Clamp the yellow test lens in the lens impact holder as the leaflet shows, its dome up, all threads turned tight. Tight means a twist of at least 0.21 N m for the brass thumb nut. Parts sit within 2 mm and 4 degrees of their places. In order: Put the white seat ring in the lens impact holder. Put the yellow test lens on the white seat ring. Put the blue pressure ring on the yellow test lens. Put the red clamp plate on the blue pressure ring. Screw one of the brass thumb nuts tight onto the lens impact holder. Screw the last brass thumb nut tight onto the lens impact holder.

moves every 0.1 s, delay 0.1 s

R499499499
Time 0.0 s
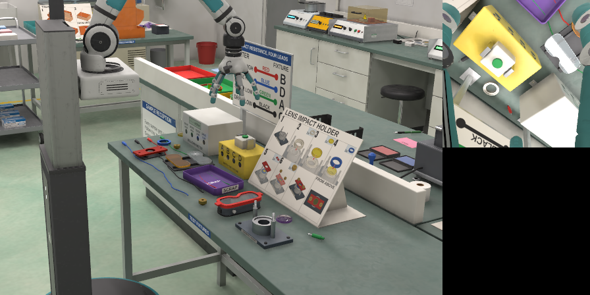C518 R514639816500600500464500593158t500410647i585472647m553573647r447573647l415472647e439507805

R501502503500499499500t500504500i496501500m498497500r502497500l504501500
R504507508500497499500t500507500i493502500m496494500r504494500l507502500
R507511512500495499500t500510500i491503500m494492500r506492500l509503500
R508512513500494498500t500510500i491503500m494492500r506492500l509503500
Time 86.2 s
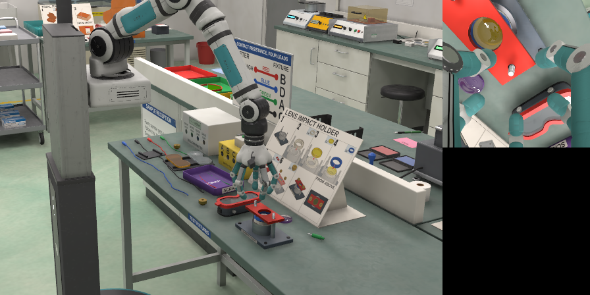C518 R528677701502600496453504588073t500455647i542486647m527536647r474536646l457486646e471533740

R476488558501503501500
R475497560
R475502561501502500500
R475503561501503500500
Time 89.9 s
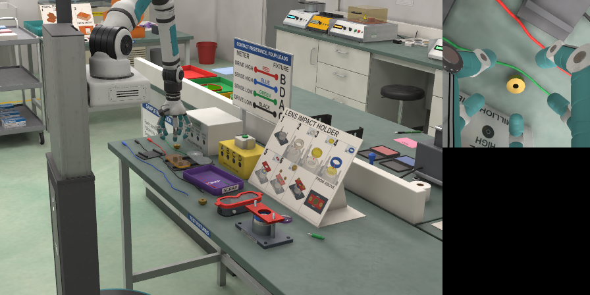C518 R456695874500600499480501598073t500455647i542486647m527536647r474536646l457486646e442536844

hold
hold
R503505506t500503500i497501500m498498500r502498500l503501500
R506512513t500507500i494502500m496495500r504495500l506502500
R507521513t500509500i491503500m494492500r506492500l509503500
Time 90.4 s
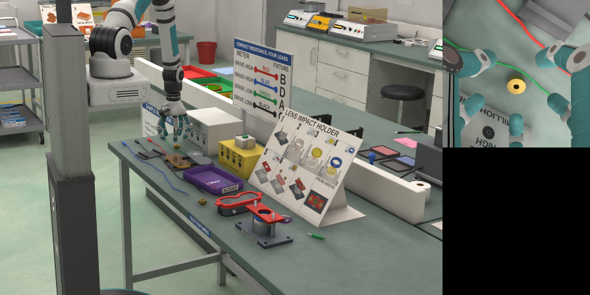C518 R457697876500600499480501598070t500457647i541486647m526535647r475535646l458486646e443539846

R505525511501500500500t500510500i490504500m493491500r506491500l510503500
R503521506t500511500i489504500m493491500r507491500l511504500
R501514501t500505500i495502500m497496500r503496500l506502500
R499507498t500505500i495502500m497496500r503496500l505502500
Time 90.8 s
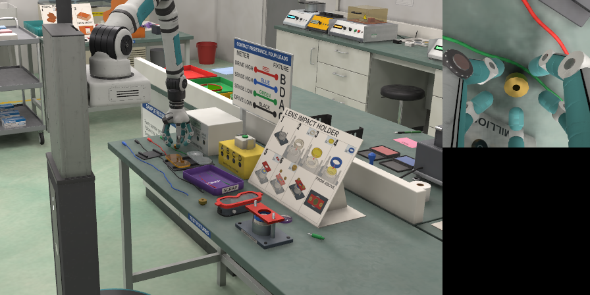C518 R459706880500600500480500598045t500470647i529491647m518525647r482525647l470490647e445547850

Rt500502499i497501499m498498499r501498499l502501499
Rt500505498i493502497m495494497r504494497l507502497
Rt500501500i499500500m499499500r501499500l502500500
Rt500502499i497501499m498497499r502498499l503501499
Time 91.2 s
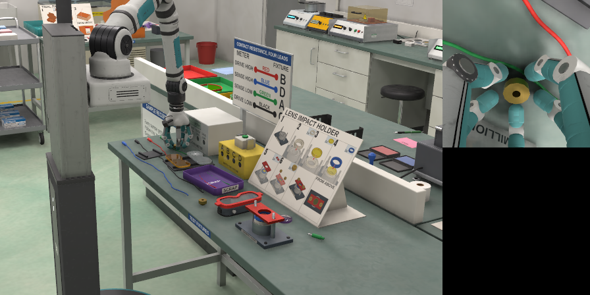C518 R459707880500600500480500598037t500473646i525492646m515522646r484522645l474492645e445548850

R500499499t500500501i500500501m501500501r499501501l499500501
Rt500503501i497501501m499498501r501498501l502501501
Rm499498501
Rt500504501i496501501m498497501r502497501l503501501
Rt500505500i495502500m497496500r503496500l504501500
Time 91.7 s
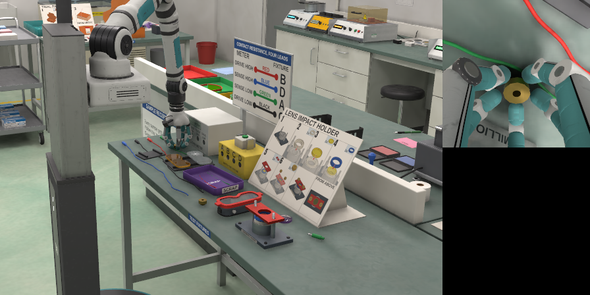C518 R459707880500600500480500598030t500477647i522493647m514519647r486519647l477493647e445548850

Rt500506500i495502500m497496500r503496500l505502500
Rt500506500i494502500m496495500r503496500l505502500
Rt500500499i499500499m500499499r503496500l505502500
Rt500504497i496501497m497496497r502497498l503501498
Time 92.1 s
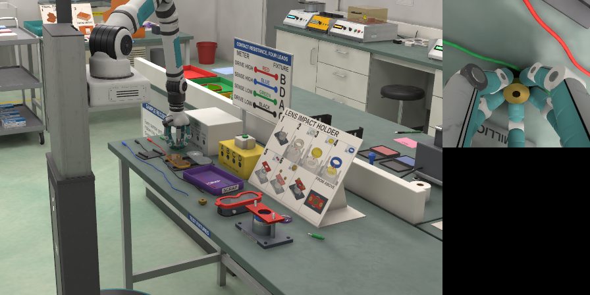C518 R459707880500600500480500598024t500481648i518494648m512517648r488516648l481494648e445548850

Rt500507496i491503495m494492495r505494496l507502496
Rt500510496i488504494m492489494r506491494l510503494
R500497499t500508497i490503496m494491495r505493496l508503496
R501488497r505493495
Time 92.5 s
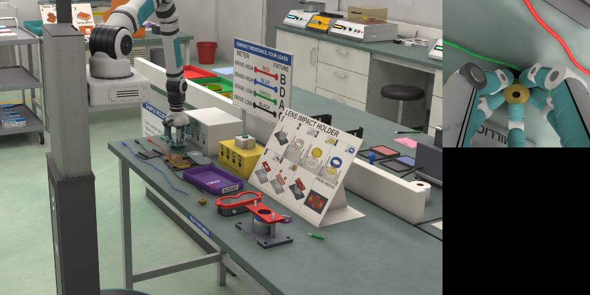C518 R459707880500600500480500598022t500482647i518495647m511516647r488516647l482494646e445548850

R503477494
R506465486500499500500
R510457477500498500500
R516458464500497500500
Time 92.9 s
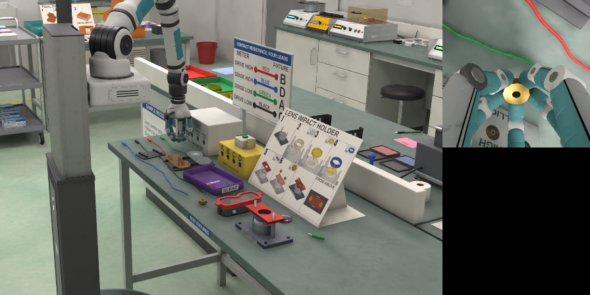C518 R462694875500600500479500598022t500482647i518495647m511516647r488516646l482494647e445535842

R521465453500497500500t500508496i489502494m494490494r506492495l509504495
R523477445500497500500t500509496i488503494m493489494r507491495l510504495
R524487441499497500500t500510495i487503493m493488493r508491494l511505494
R525492439499497500500
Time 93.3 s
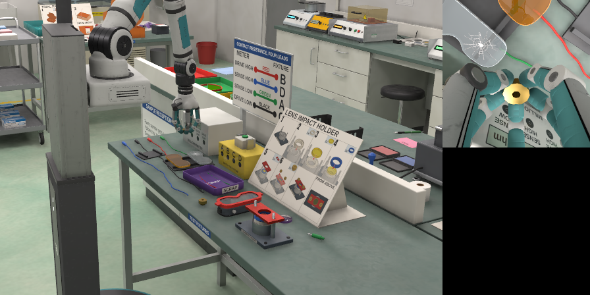C518 R471683852500600501474499597022t500482647i517495647m511516647r489516646l482494646e451524827

R525494439499497500500
R525495439500497500500r507490494l511504494
R525495438500497500500
R525494438499497499500
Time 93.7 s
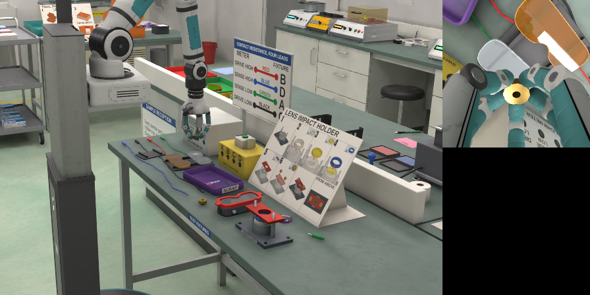C518 R482681826499600501470499595022t500482647i517495647m512516647r489516646l482494646e460520810

R525494438499497499500
R525495439499497500500
R525495438499497500500
R525495438499497499500
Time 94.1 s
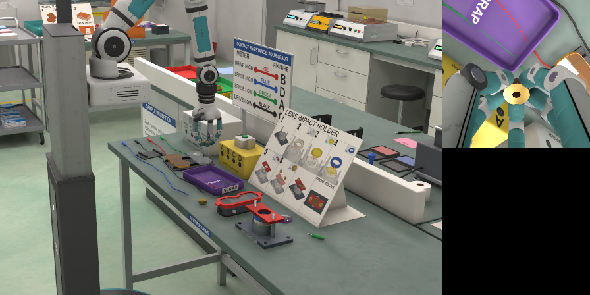C518 R493678800499600501466499594022t500482647i517495647m512516647r489516646l482494646e466518792

R525495438499497499500
R526495439499497500500
R526495439499497500500
R526495438499497500500
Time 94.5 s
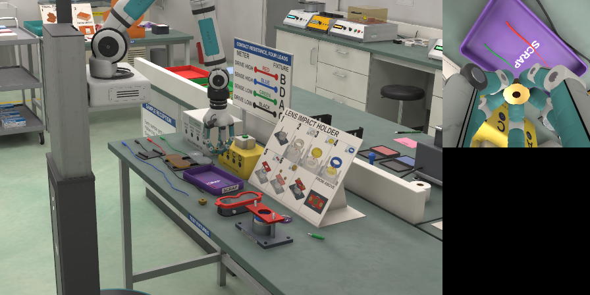C518 R504676774500600501461499592022t500482647i517495647m512516647r489516646l482494646e468518775

R525496438499497500500
R524498438499497499500
R523500437499497499500
R522502437499497500500
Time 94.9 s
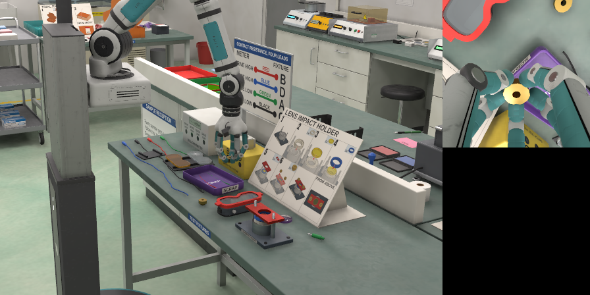C518 R514676747500600501457499590022t500482647i517495647m512516647r489516646l482494646e470522760

R522504437499497500500
R521506438499497500500
R519507439499497500500
R517507442499497500500
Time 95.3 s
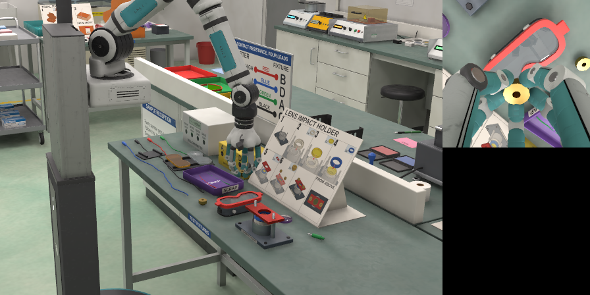C518 R523678720499600501453499588022t500482647i517495647m512516647r489516646l482494646e473531746

R516506447499497499500
R513504456499498499500
R510503465
R507502476499499500500
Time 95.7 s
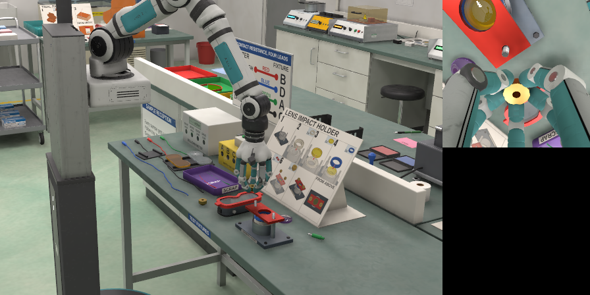C518 R529681700500600501451499587022t500482647i517495647m512516647r489516646l482494646e475540736

R504501484
R502500492
hold
hold
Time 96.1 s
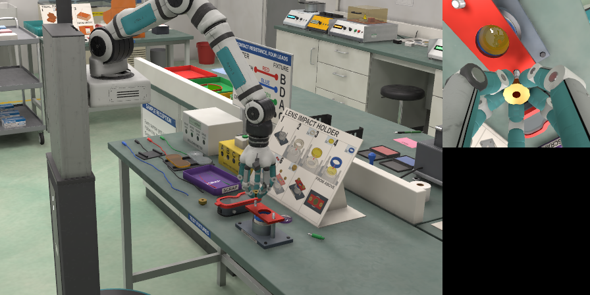C518 R531682695499600500450499587022t500482647i517495647m512516647r489516646l482494646e475543734

Rm491489493r507491495l511505494
hold
hold
R498498502
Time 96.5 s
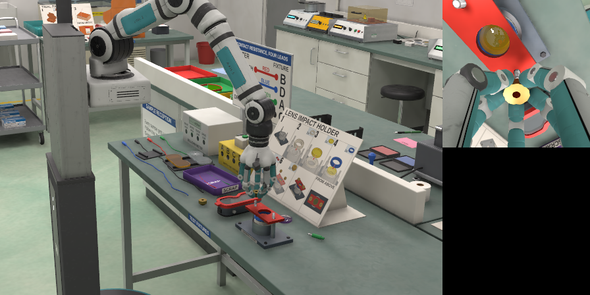C518 R531682695499600500450500587022t500482647i517495647m511516647r489516646l482494646e475543734

hold
hold
hold
R498500501
R498503501
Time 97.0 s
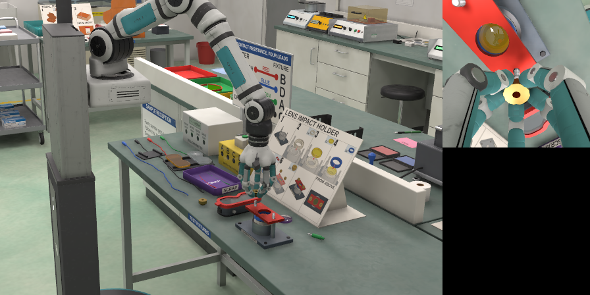C518 R530681696499600500450500587022t500482647i517495647m511516647r489516646l482494646e475542734

R498504500
R499504500
R499504501
R499505501m493488493r508491494
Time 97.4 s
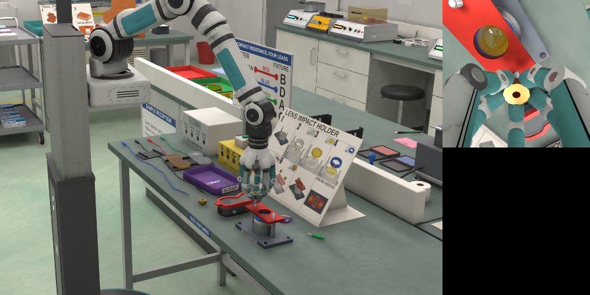C518 R530684695499600500450500587022t500482647i517495647m511516647r489516646l482494646e476544733

R498505501
R499504500
R499504500
R499505501
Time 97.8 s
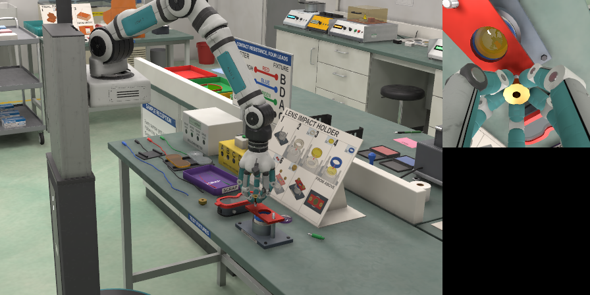C518 R530686695499600500450500587022t500482647i517495647m512516647r489516646l482494646e476546733

R498505501
R498503501
R499501501
hold
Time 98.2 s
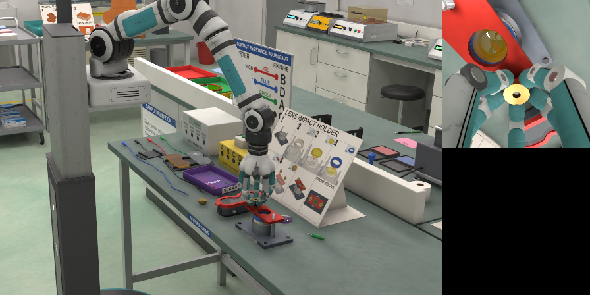C518 R530688695499600500450500587022t500482647i517495647m512516647r489516646l482494646e477547733

hold
R499500501500511500500
R499500501500525500500
R498500501500538500500
R498500501500547499500m491489493r506490494l510504494
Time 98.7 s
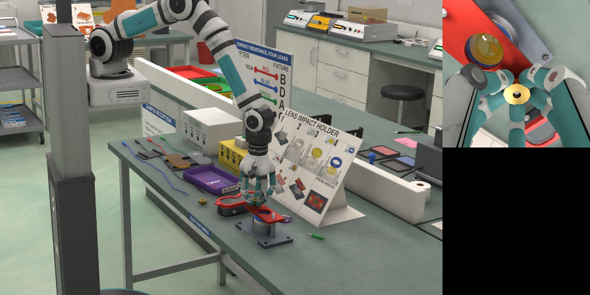C518 R530688695499600500472500596022t500482647i517495647m512516647r490516646l482495646e477547732

R499500501500551500500
R499500501500552500500
R499500501500552500500
R499500501500552500500
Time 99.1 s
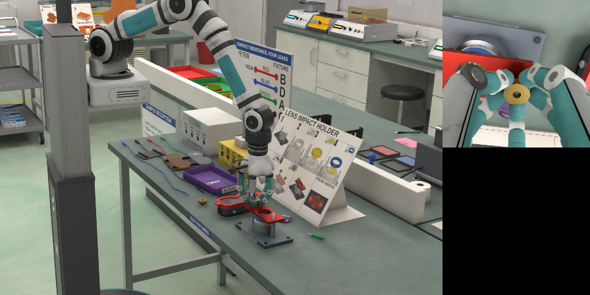C518 R530688695500600500545500589022t500482647i517495647m512516647r489516646l482495646e477547732

R499500501500553500500
R499500501500553500500
R499500501500552500500
R499500501500552500500
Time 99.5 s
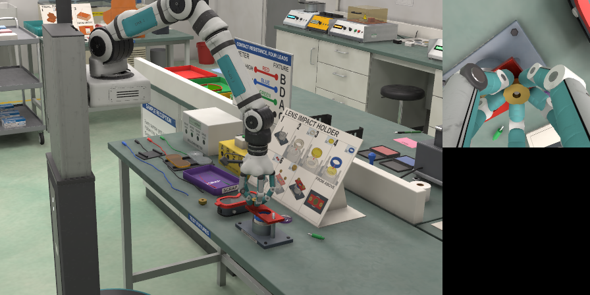C518 R530688696500600500595500532022t500482647i517495647m512516647r489516646l482495646e477547732

R499500501500552500500t501510495i487504492l510503495
R499500501499552500500
R499500501499552500500
R499499501500552499500
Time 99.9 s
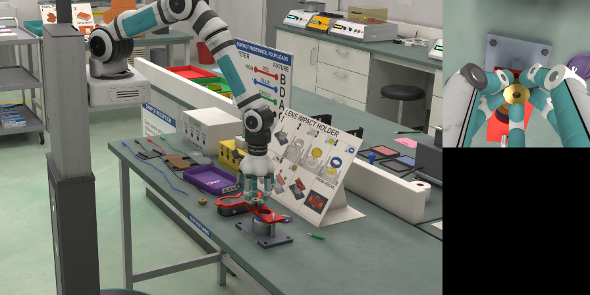C518 R530688696500600500590500457022t500482647i517495646m512516647r489516646l482494646e477547733

R499499501500552499500
R499500500500552500500
R499499500500552500500
R499499501500552500500
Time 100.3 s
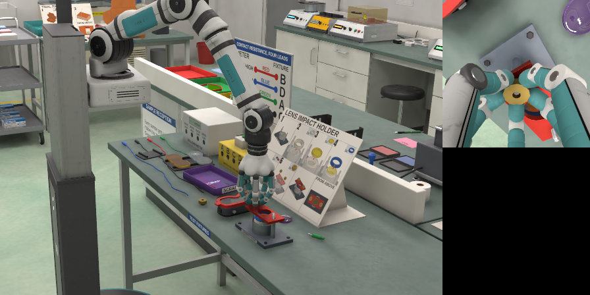C518 R530688696500600500534500406022t500482647i517495646m512516647r489516646l482494646e477547733

R499499501500552500500
R498499500500552500500
R498499500500551500500
R498499501500551500500
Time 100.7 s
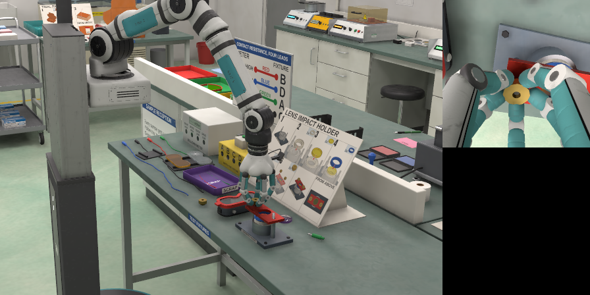C518 R530688696500600500458500409022t500482647i517495646m512516647r489516646l482494646e477547732

R498499501500552500500
R498499501500552500500
R498499501500551500500
R498499501500551500500
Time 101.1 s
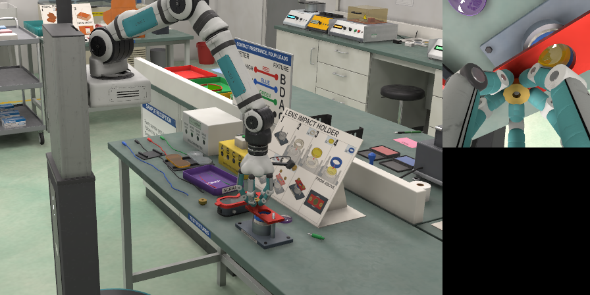C518 R530688696500600500407500465022t500482647i517495646m512516647r489516646l482494646e477547732

R498499501500552500500
R498499501500548500500
R498499501500530500500
R498499502500511500500
